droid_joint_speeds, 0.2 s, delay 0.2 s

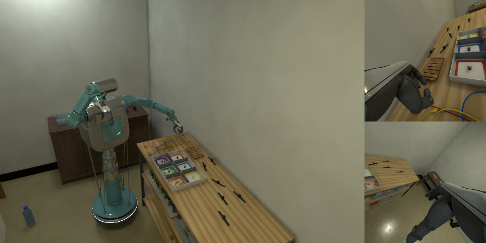R joints 114 32 -50 72 66 -115 30, 505 -258 639, 0 0 -100, 100 0 0, 96, tips 15 -12 123, 21 106 124, 4 106 125. L joints -36 63 31 96 69 -44 24, 367 569 147, 11 -24 -96, -89 -45 1, 4, tips 17 -33 107, 18 -61 108, 6 -44 74. Torso joints 452. Base. Camera 1847 -1009 1406, -60 66 -46, 73 68 3

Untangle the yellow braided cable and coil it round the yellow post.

[0.00, 0.00, 0.00, 0.00, 0.00, 0.00, 0.00, 0.00, 0.000, 0.000, 0.000, 0.000, 0.000, 0.000, 0.000, 0.000, 0.000, -0.31, 0.03, 0.37, -0.06, 0.11, -0.01, -0.21, 0.96, 0.000, 0.000, 0.000, 0.000, 0.000, 0.000, 0.000, 0.000, 0.000, 0.000, 0.000, 0.000, 0.00]
